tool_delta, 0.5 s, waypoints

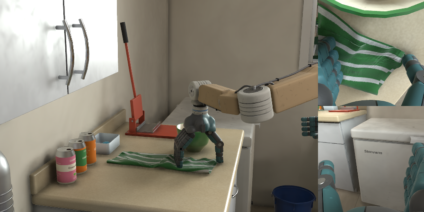R 823 671 2231, -99 13 2, 2 2 100, 156, tips 0 -96 181, 43 93 184, 14 93 184, -14 93 184, -43 93 184. L 154 581 1573, 0 100 0, 100 0 9, 138, tips 0 82 181, 43 -81 183, 14 -81 183, -14 -81 183, -43 -81 183. Camera 1521, 0 23 97, 100 0 0

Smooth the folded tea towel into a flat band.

R500500500500500500500t500500500 L500501471498500500496t500498501i500503500m500503500r500503500l500503500
